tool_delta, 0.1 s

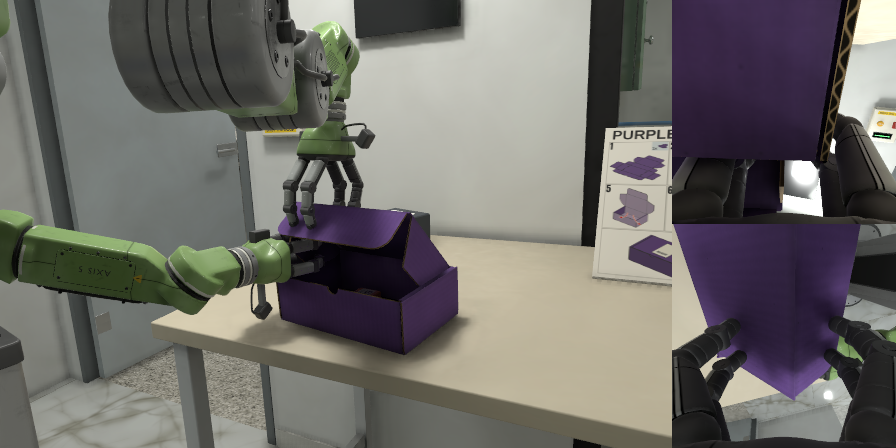R -29 179 843, -9 99 -10, -63 -13 -76, 83, tips 19 -49 146, 18 50 147, -18 50 147, -18 -49 147. L -55 245 897, 64 7 77, -77 2 64, 0, tips 18 7 145, 18 -6 146, -18 -6 146, -18 7 147. Base. Camera 352, -1 22 97, 100 6 0

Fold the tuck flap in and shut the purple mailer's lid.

R501499502501500500498t500500500i500498501m500497501 L500500500500499500500t500501500i500501500m500501500r500500501 B500500500
